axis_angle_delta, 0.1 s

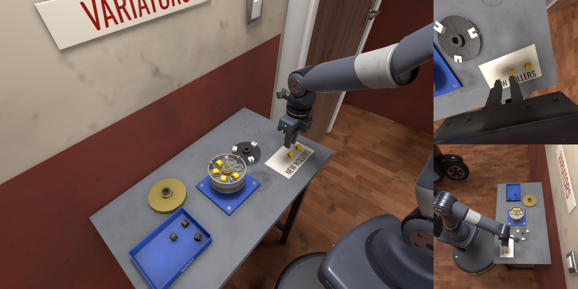R 465 3 84, 0 1 -100, 18 -98 -1, 19. Camera 108 459 631, 63 -32 -71, -51 -86 -6

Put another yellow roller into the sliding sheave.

position: 0.0 -1.7 -1.6; rotation: -0.05 -0.02 -1.00 10.0
